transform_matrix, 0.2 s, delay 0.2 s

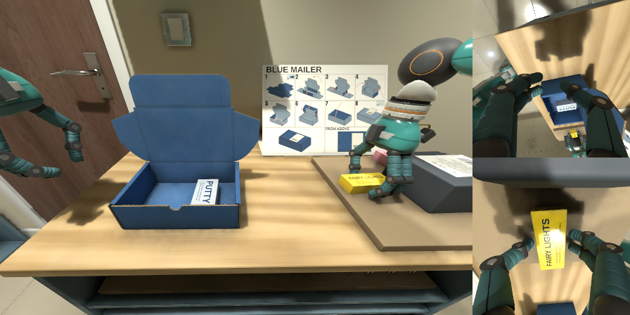R 481 -303 37, -7 7 -100, -99 -9 7, 54, tips 0 -36 145, 12 35 147, -12 35 147. L 428 306 126, 1 -25 -97, 97 -24 7, 26, tips 0 22 145, 12 -21 147, -12 -20 147. Base. Head 0 31. Camera 198 0 276, 85 0 -52, 0 -100 0
right matrix: 0.081 -0.994 -0.074 0.481 -0.994 -0.086 0.067 -0.303 -0.073 0.068 -0.995 0.037; gripper: 0.054; thumb: 0.000 -0.036 0.145; index: 0.012 0.035 0.147; middle: -0.012 0.035 0.147
left matrix: 0.255 0.967 0.010 0.428 0.936 -0.244 -0.253 0.306 -0.242 0.074 -0.967 0.126; gripper: 0.026; thumb: 0.000 0.022 0.145; index: 0.012 -0.021 0.147; middle: -0.012 -0.020 0.147
base: 0.000 0.000 0.000
head: -0.002 0.549

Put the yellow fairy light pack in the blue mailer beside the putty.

right matrix: 0.081 -0.994 -0.075 0.481 -0.994 -0.086 0.067 -0.303 -0.073 0.069 -0.995 0.037; gripper: 0.041; thumb: 0.000 -0.029 0.145; index: 0.012 0.028 0.147; middle: -0.012 0.028 0.147
left matrix: 0.255 0.967 0.009 0.429 0.936 -0.244 -0.253 0.306 -0.243 0.073 -0.967 0.126; middle: -0.012 -0.021 0.147
head: 0.000 0.548
